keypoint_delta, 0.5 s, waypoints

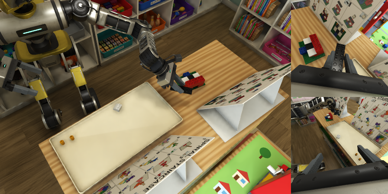R -375 664 496, 82 57 5, 19 -19 -96, 110. L 185 777 568, 71 69 -17, -23 0 -97, 31. Camera 902, 3 83 55, 100 -4 0

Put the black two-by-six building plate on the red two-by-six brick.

R500500500 L547506514512501631475501570
